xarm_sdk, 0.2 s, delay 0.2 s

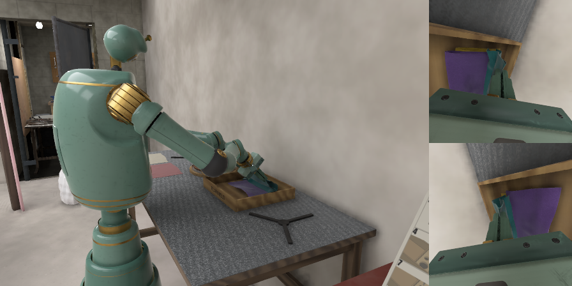R 631 -94 95, 71 1 -71, -71 -1 -71, 2. L 629 103 97, 71 1 -71, 71 2 71, 2. Base. Camera -95 -1151 540, 41 89 -22, 91 -42 -1
right.set_servo_cartesian([630.6, -93.8, 95.3, -134.9, -0.2, -89.2])
right.set_gripper_position(18)
left.set_servo_cartesian([628.7, 103.2, 97.4, 135.1, 0.2, 91.4])
left.set_gripper_position(17)
base.move(0.0, 0.0, 0.0)

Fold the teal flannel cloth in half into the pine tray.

right.set_servo_cartesian([604.6, -94.1, 72.4, -134.9, -0.2, -89.3])
right.set_gripper_position(0)
left.set_servo_cartesian([602.8, 103.6, 74.6, 135.1, 0.2, 91.4])
left.set_gripper_position(14)
base.move(0.1, -0.1, 0.0)
